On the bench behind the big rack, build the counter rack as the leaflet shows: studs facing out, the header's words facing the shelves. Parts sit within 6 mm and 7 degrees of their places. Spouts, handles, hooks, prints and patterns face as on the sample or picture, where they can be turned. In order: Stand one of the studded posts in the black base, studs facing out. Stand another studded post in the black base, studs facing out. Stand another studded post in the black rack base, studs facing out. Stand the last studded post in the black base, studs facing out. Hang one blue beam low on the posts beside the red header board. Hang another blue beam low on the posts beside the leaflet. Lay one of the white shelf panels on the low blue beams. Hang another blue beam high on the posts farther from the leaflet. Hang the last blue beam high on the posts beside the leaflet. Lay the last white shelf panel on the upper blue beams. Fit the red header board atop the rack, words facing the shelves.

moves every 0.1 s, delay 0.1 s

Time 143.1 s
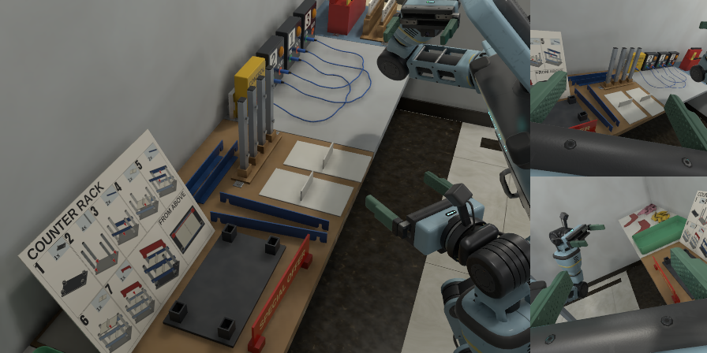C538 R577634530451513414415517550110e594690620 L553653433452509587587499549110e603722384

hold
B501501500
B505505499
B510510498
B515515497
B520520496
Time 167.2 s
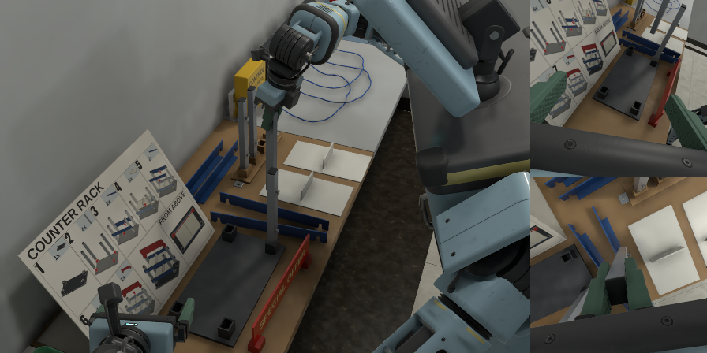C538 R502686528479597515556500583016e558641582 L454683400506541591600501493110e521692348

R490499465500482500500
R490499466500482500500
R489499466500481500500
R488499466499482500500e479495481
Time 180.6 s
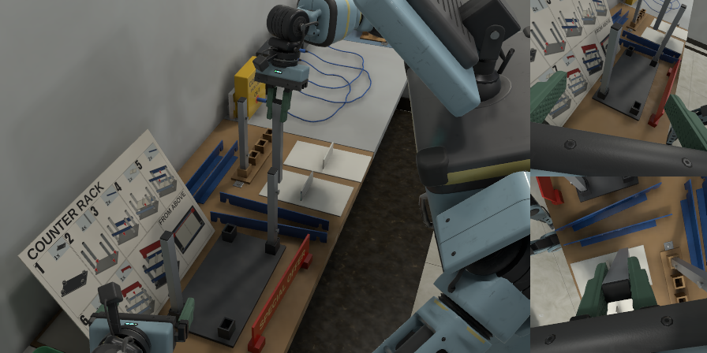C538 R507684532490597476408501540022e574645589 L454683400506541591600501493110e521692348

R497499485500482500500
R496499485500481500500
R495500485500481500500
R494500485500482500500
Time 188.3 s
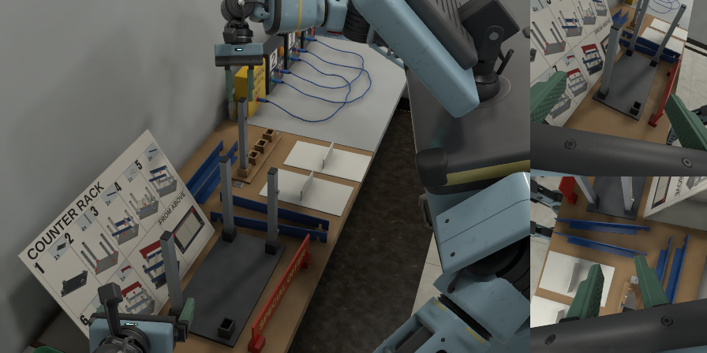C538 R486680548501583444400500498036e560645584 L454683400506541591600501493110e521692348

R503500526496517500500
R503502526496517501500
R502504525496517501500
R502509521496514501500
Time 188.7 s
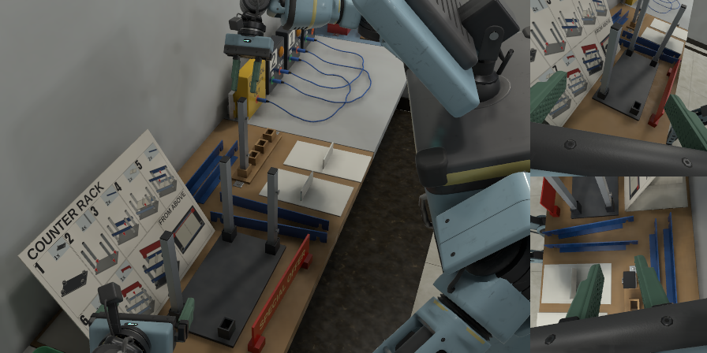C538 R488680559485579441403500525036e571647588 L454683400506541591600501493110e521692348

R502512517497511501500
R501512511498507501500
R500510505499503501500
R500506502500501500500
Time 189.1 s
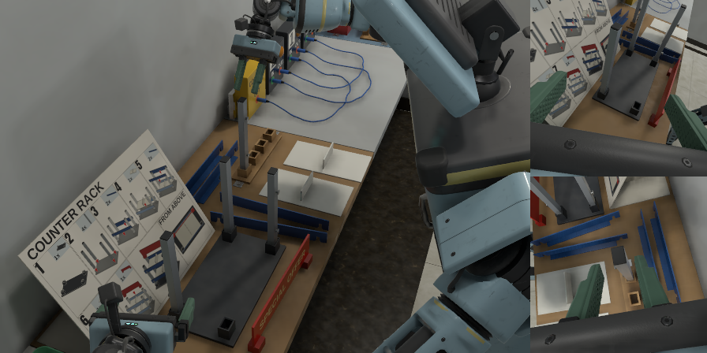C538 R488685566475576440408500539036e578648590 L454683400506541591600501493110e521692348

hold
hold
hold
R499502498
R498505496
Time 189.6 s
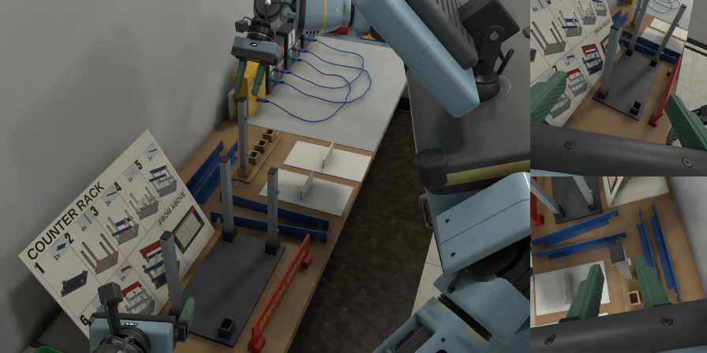C538 R488686566475577441408500539036e578649590 L454683400506541591600501493110e521692348

R497509493
R496512490
R495514488
R495515488
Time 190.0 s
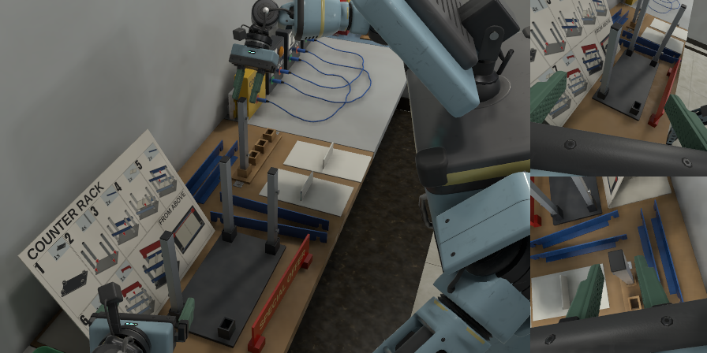C538 R487690562475577441408500539036e577650590 L454683400506541591600501493110e521692348

R495514489
R496513490
R497510493e497499499
R498506496
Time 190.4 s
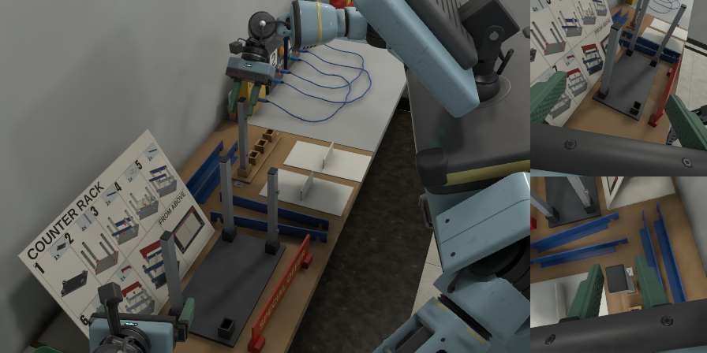C538 R485697558475577441408500539036e576652590 L454683400506541591600501493110e521692348

R498502498
R500502499
hold
R500499501500500500464
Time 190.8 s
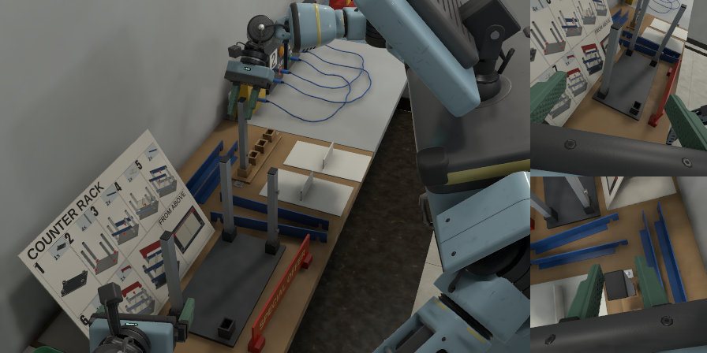C538 R484698557475577441408500539036e575651589 L454683400506541591600501493110e521692349

hold
R500500500
hold
hold
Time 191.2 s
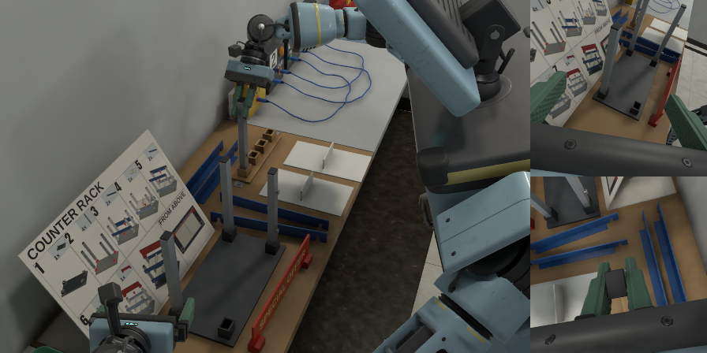C538 R484697557475577441408500539016e575651589 L454683400506541591600501493110e521692349

hold
R500497500
R500493500
R500485499
R501481497
R503479491
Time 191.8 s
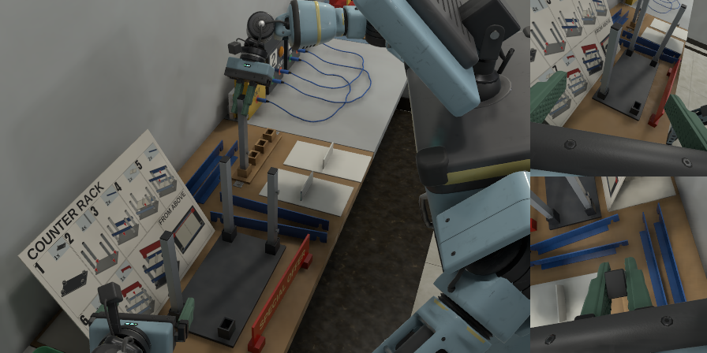C538 R485694557475577441408501539016e575650589 L454683400506541591600501493110e521692348

R504481482
R506486469
R509491458500499500500
R510495451
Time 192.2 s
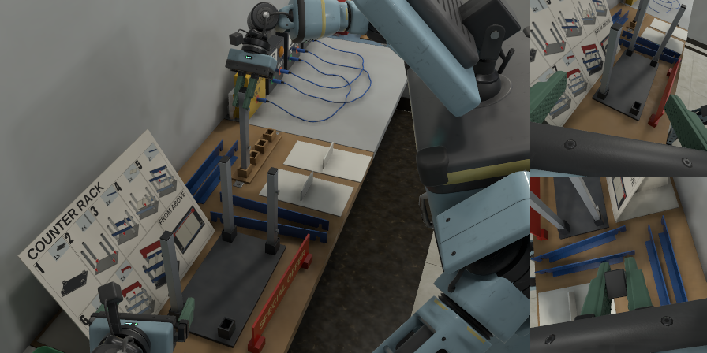C538 R486687549475577441408500539016e576649590 L454683400506541591600501493110e521692348

R509497448
R508499446e489497497
R507499446e486496496
R505498446e480498493
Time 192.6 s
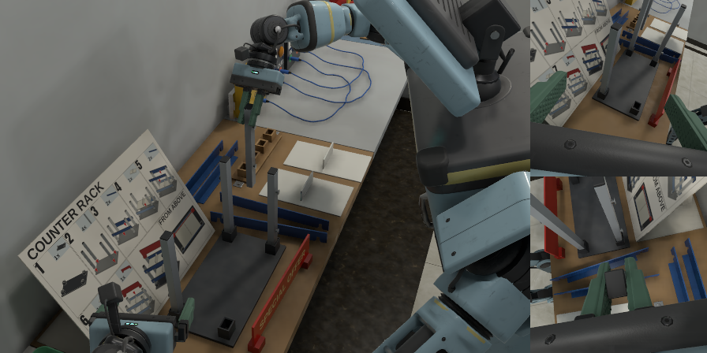C538 R490685526476577441408500538016e574648589 L454683400506541591600501493110e521692348

R504497446e475498490
R502498445e471498488
R501498445499500500500e467497484
R499498446e465496481
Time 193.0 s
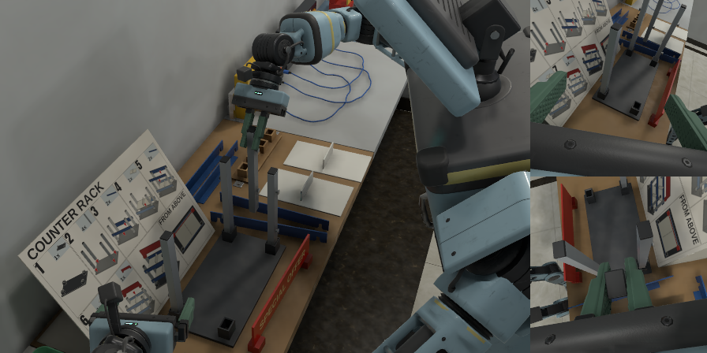C538 R492685502476577441408500538016e563647585 L454683400506541591600501493110e521692348

R498498446e463496477
R496499446e461496472
R494498447e462495469
R493498446e462495465
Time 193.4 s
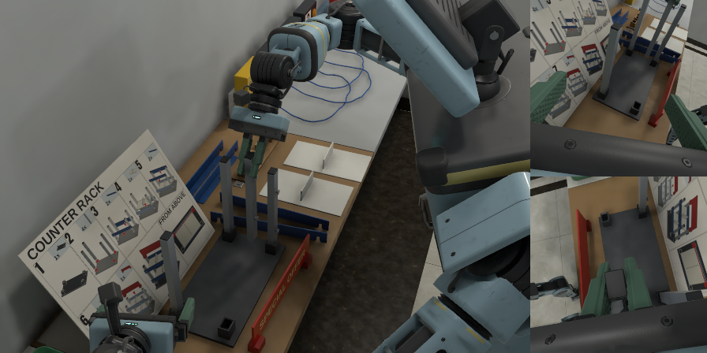C538 R491684479476577441408500538016e546645575 L454683400506541591600501493110e521692348

R492498446e464495461
R490498447e467495458
R489497448e470495456
R488500448e473498455
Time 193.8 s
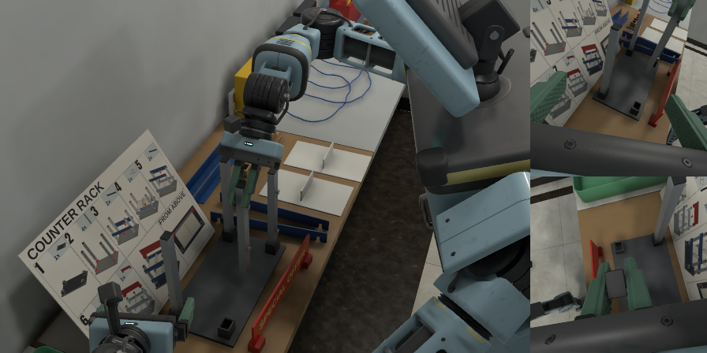C538 R486683455476577441408500538016e530643558 L454683400506541591600501493110e521692348

R486500450e477498454
R487502458
R490505467
R493506479
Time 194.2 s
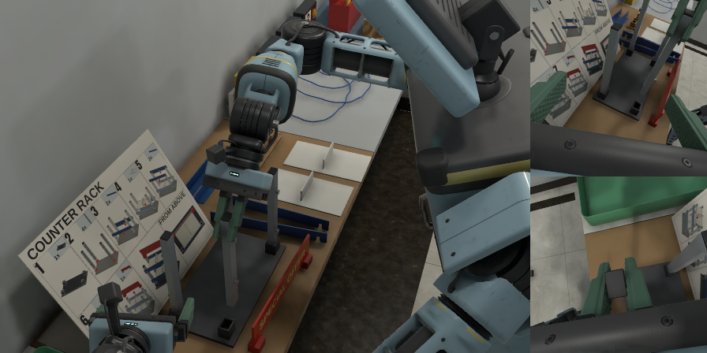C538 R481684433476577441408500538016e520642538 L454683400506541591600501493110e521692348

R496505489
R499503496
R500501500
hold
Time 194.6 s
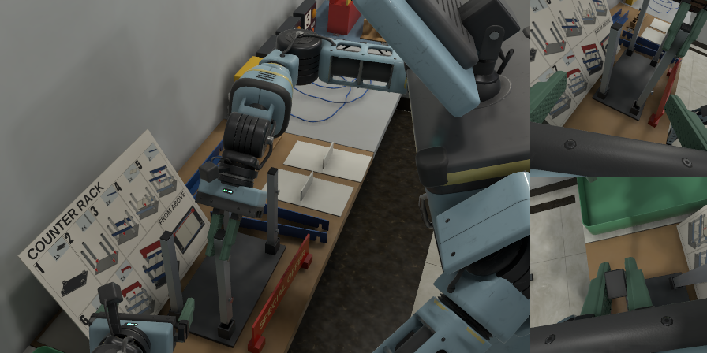C538 R479686427476577441408500538016e518644532 L454683400506541591600501493110e521692348

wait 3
R500501500
R499503501
R499507501
R499509501
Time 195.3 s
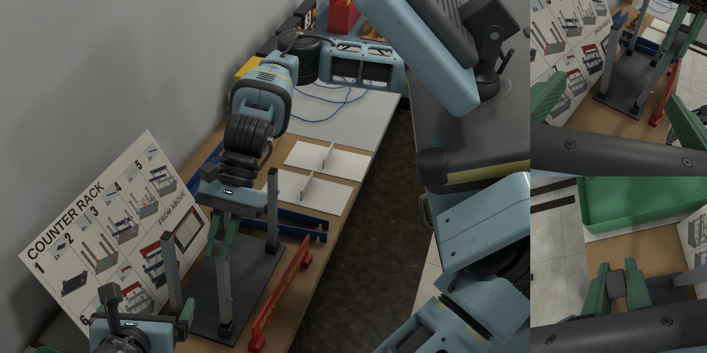C538 R479687427476577441408500538016e518644532 L454683400506541591600501493110e521692348

R499511500
R500513500
R500515500
R500515500
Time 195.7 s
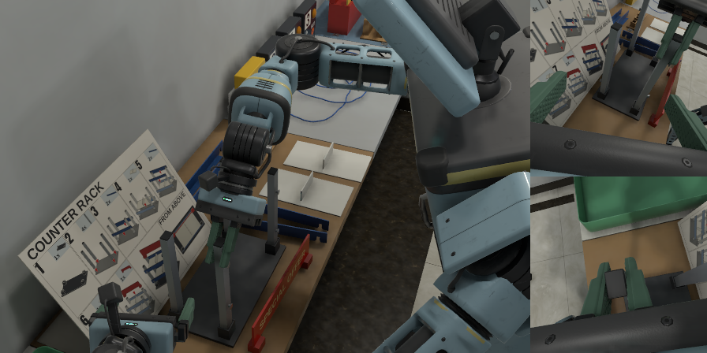C538 R478692427476577441408500538016e518647532 L454683400506541591600501493110e521692348

R500512500
R500507500
R500503500
hold
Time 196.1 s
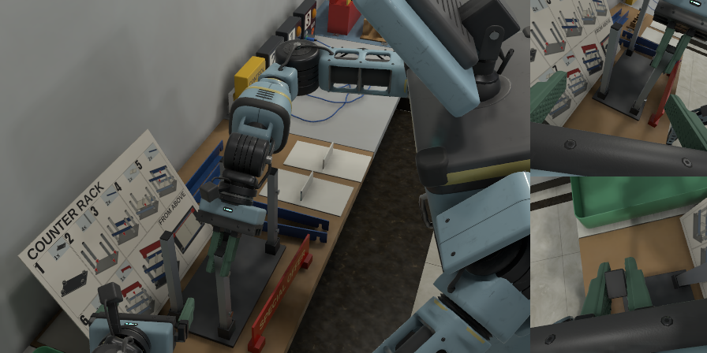C538 R478697427476577441408500538016e518650532 L454683400506541591600501493110e521692348

hold
R500502500500500500520
hold
hold
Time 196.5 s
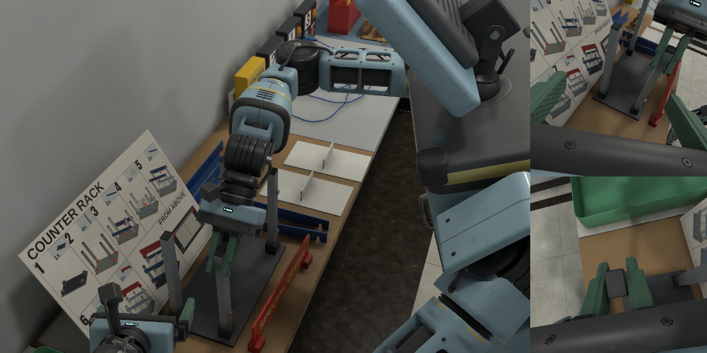C538 R478697427476577441408500538025e518650532 L454683400506541591600501493110e521692348

hold
hold
hold
R501495503
R503490506
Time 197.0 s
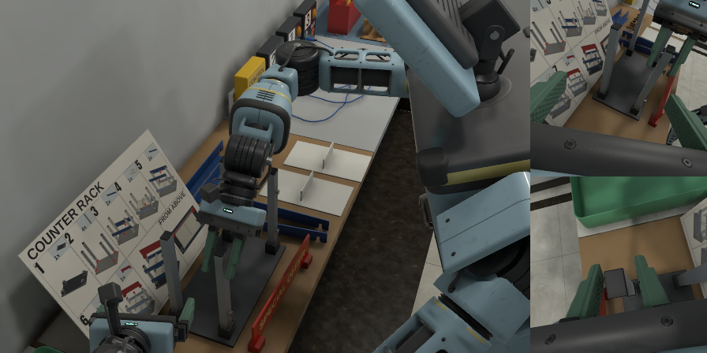C538 R478698427475577441408500538036e518650532 L454683400506541591600501493110e521692348

R504485510
R506482514
R506479519501502499500e506483518
R507479523501505499500
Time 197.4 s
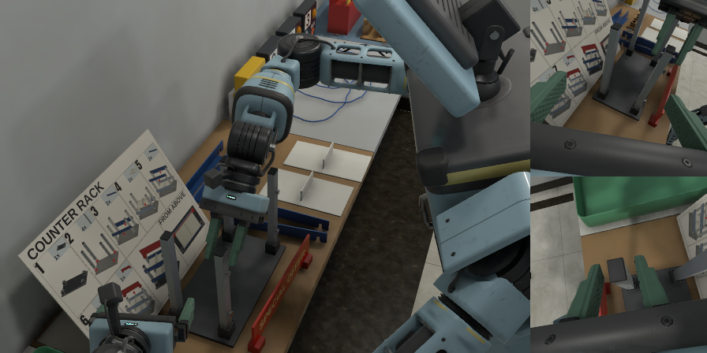C538 R480692431475576441408500539036e519647536 L454683400506541591600501493110e521692348

R506484526502508499500
R504491529503512498496
R503497532503515498500
R504502535503516498497
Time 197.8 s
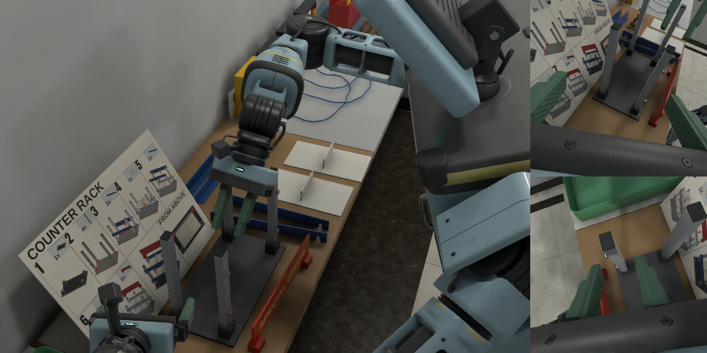C538 R483685443470579446413501550034e523640545 L454683400506541591600501493110e521692348

R504504536504517497500
R504504535504518497500e511490517
R504504536504518497500
R505503536503518496496
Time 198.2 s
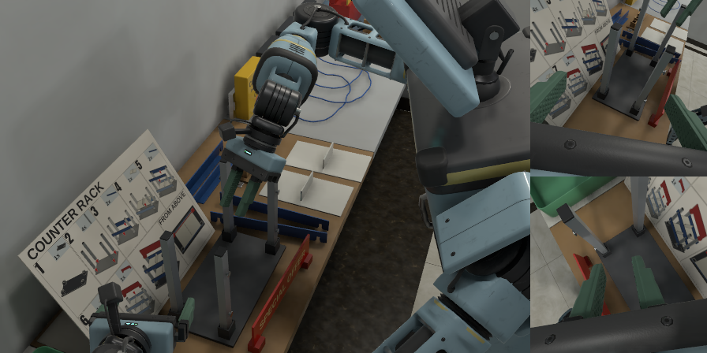C538 R485686458460582460429500571031e528637554 L454683400506541591600501493110e521692348

R505503536503518496500
R505504536503518496500
R505504535502517496500e512496513
R505503535502517496500e513495514
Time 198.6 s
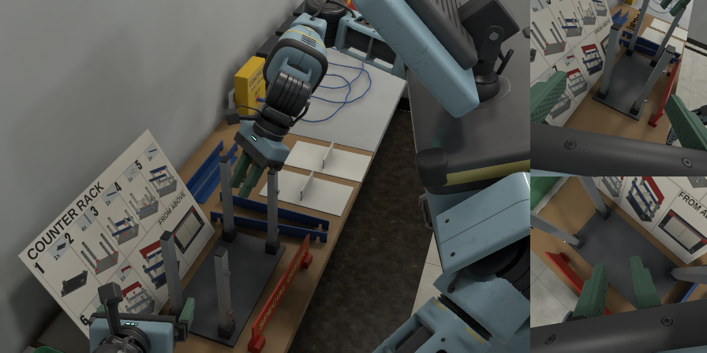C538 R487687474456586475451500587027e533636561 L454683400506541591600501493110e521692348

R506503535502518496500e513497514
R506504536502518495500e513499514
R506503535501517495500e514499514
R506504534501517496500
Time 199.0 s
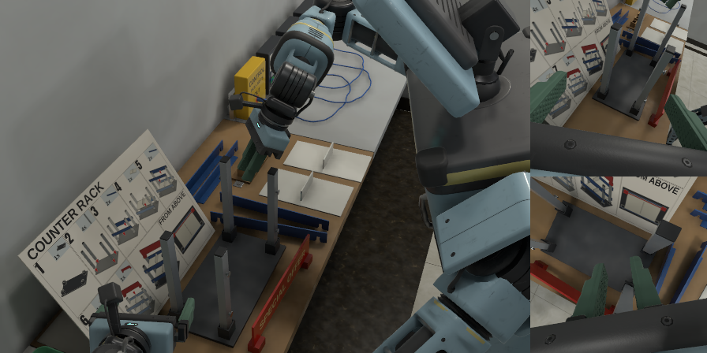C538 R490689490457590489476500597027e540635568 L454683400506541591600501493110e521693348

R506506535501518496500
R507510535500518495500
R507514534500517495500
R507519534500517495500
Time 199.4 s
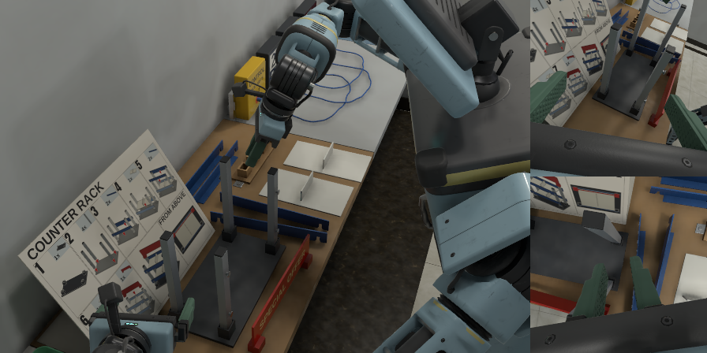C538 R493691505461592501503501600027e546636574 L454683400506541591600501493110e521693348

R506525530500516496500e513510511
R505532526500513497500e511511509
R503539520500510498500e507515506
R503545514499508498500e503519503
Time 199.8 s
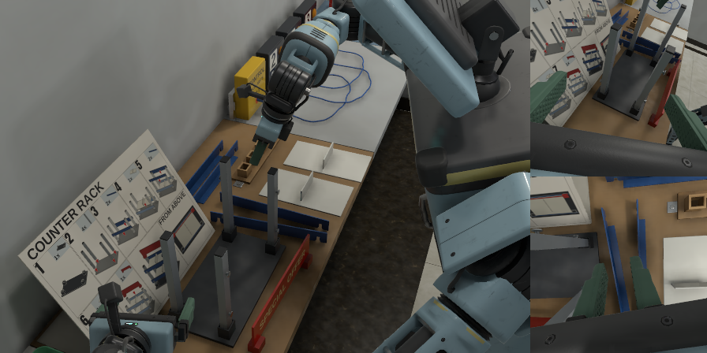C538 R495702518468594508526500597027e552641579 L454683400506541591600501493110e521692348

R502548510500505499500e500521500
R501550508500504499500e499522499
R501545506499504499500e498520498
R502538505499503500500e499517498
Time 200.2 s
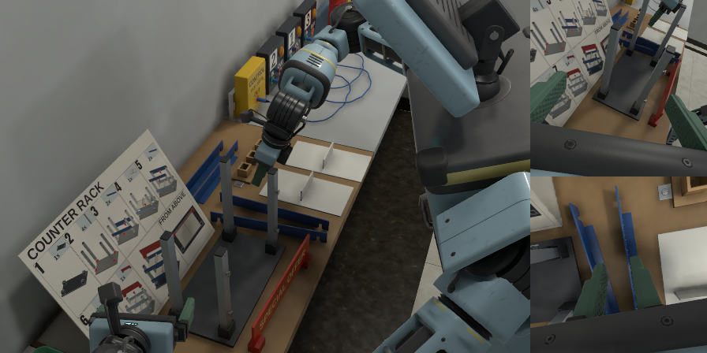C538 R496723523472595511535500594027e553650579 L454683400506541591600501493110e521692348

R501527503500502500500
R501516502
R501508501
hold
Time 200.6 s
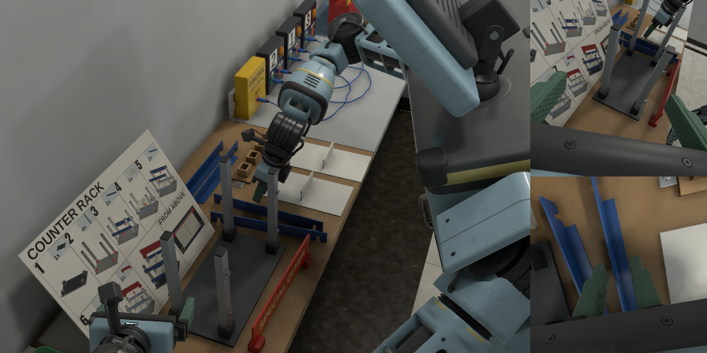C538 R497736525473596511539500592027e552656578 L454683400506541591600501493110e521692348

hold
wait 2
R496499499
R491497497
R487498496
